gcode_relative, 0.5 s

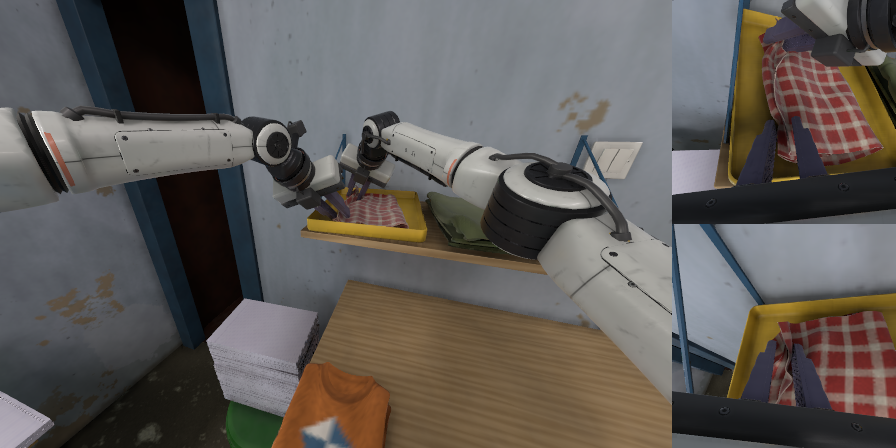R 807 -208 1230, 71 -1 -70, -40 -83 -39, 22. L 651 -126 1227, 52 -55 -65, -40 -83 38, 22. Base. Head -11 23. Camera 160 -18 1412, 90 -18 -39, -20 -98 0

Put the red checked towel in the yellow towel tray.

T1 G91 G1 X0.9 Y3.1 Z1.6 A0.0 B0.0 C0.0 S22.3
T2 G91 G1 X0.8 Y2.8 Z1.1 A0.0 B0.0 C0.0 S22.5
